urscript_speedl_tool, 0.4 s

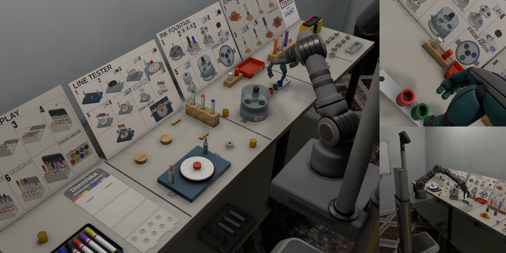R 362 1007 1606, 0 100 0, -76 0 65, 38, tips 13 14 105, 20 65 105, 6 65 106. Base. Camera 1920, 0 62 78, 100 1 0

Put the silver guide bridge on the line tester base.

speedl(in_tool([0.002, -0.002, 0.089, 0.00, 0.00, 0.00]), a=5)
rq_move(157)
set_thumb([-0.001, 0.010, -0.001])
set_index([0.000, -0.006, 0.000])
set_middle([0.000, -0.008, -0.001])
set_base([0.000, 0.000, 0.000])
